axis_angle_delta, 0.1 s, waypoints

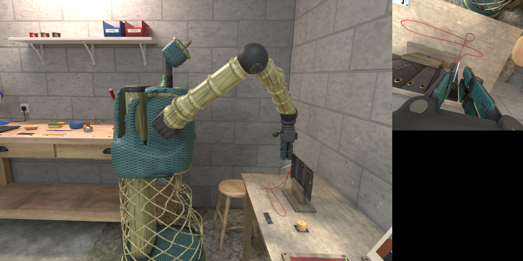R 699 -122 904, 2 0 -100, 1 100 0, 18. Base. Camera 265 -1426 1326, -4 98 -22, 100 4 0

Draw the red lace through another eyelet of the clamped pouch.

position: 0.4 -0.1 -3.4; rotation: 0.85 -0.52 0.07 0.6
base: 0.0 0.0 0.0
